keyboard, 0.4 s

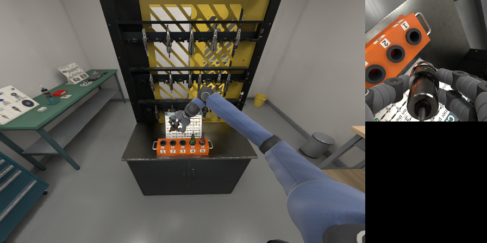R -56 576 677, -44 81 38, -60 -58 55, 30, tips 0 -32 177, 15 23 176, -15 17 175. Base. Camera 844, 0 62 78, 100 0 0

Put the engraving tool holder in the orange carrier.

> a11 f15 s3 k8 e5 l7 x15
